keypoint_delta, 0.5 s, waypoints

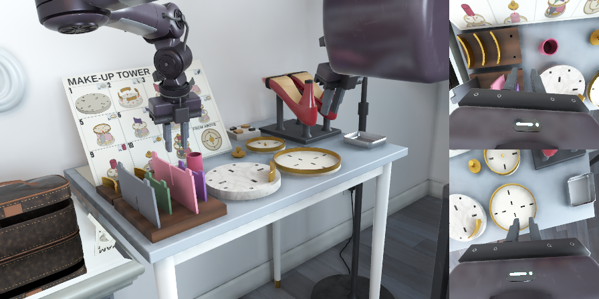R 252 237 986, -15 94 31, 90 0 44, 20. L -131 283 903, -9 98 20, 90 -1 43, 28. Base. Camera 389, -2 32 95, 100 6 0

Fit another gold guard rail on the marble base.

L424522515488501497496499483 B500500500
